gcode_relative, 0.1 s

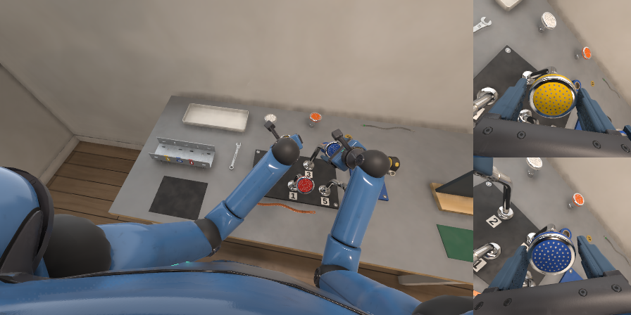R 589 -256 262, 70 12 -71, 64 -54 54, 76. L 588 -85 260, 70 -12 -71, 34 -81 47, 76. Base. Camera 99 13 868, 54 10 -84, 19 -98 0

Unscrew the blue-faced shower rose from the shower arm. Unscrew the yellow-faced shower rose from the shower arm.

T1 G91 G1 X0.0 Y0.0 Z0.0 A0.0 B0.0 C0.0 S53.9
T2 G91 G1 X0.0 Y0.0 Z0.0 A0.0 B0.0 C0.0 S54.9
